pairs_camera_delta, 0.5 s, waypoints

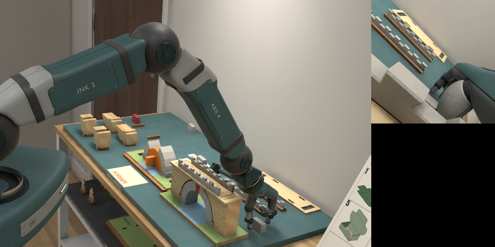R 191 255 1348, -7 94 34, 84 -13 52, 27, tips 15 18 124, 15 76 125, 6 43 74. Base. Camera 732, 7 -94 -35

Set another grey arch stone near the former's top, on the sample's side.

position x=+0 y=+4 z=+2 grip=-7 thumb thumb_x=+0 thumb_y=+5 thumb_z=+0 index index_x=+0 index_y=-4 index_z=+0 middle middle_x=+0 middle_y=+1 middle_z=+0 | base forward=+0 left=+0 turn_left=+0.0
